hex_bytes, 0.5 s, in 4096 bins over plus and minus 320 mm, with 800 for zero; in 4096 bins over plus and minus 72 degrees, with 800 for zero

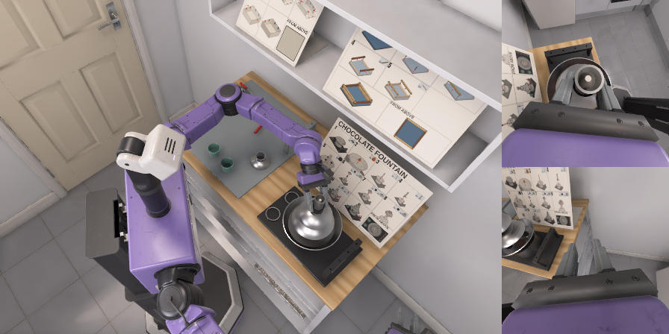R 430 1070 185, 40 53 75, 89 0 -46, 31. L 219 1078 528, 20 76 -62, -95 0 -30, 43. Base. Camera 1325, 0 85 53, 100 0 0

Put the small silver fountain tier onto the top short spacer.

800800800800800800AB17EC8037638038027FA6AB800800800
